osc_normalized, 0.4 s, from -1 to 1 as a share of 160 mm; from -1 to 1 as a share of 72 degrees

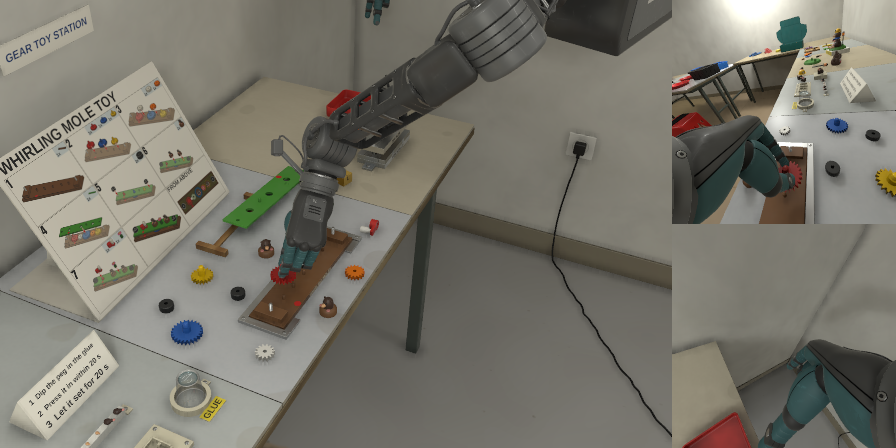R 560 25 200, -1 32 -95, 74 -64 -23, 72, tips 15 -12 123, 16 105 124, 6 44 75, -10 40 66. L 175 733 65, 25 22 -94, 68 -73 1, 3, tips 15 -33 124, 16 -59 125, 7 -44 68, -10 -41 61. Base. Camera -514 1403 862, 52 -61 -59, -75 -66 1

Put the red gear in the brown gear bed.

[0.000, 0.000, 0.000, 0.000, 0.000, 0.000, -0.50, 0.000, 0.000, 0.000, 0.000, 0.000, 0.000, 0.000, 0.000, 0.000, 0.000, 0.000, 0.000, -0.043, 0.071, -0.101, 0.004, 0.003, 0.015, 1.00, 0.000, 0.000, 0.000, 0.000, 0.000, 0.000, 0.000, 0.000, 0.000, 0.000, 0.000, 0.000, 0.000, 0.000, 0.000]
